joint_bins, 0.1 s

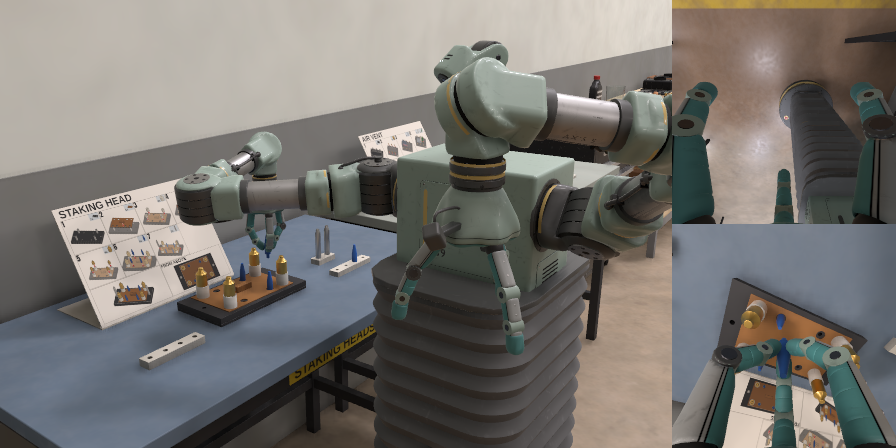R joints 85 47 85 123 46 123 -26, 6 -587 146, 0 -1 -100, 100 -10 0, 8, tips 0 -12 145, 10 6 146, -11 7 145. L joints 128 38 -105 89 -105 125 -53, 487 229 366, 0 0 -100, 51 -86 0, 142, tips 0 82 147, 71 -41 147, -71 -41 147. Torso joints 393. Base. Camera 1139 570 698, -74 -61 -30, -63 77 -2

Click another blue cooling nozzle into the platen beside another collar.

118 118 137 126 137 131 137 8 128 128 128 128 128 128 128 128 128 128 128 128 128 128 128 128 255 128 128 128 128 128 128 128 128 128 128 128 128 128
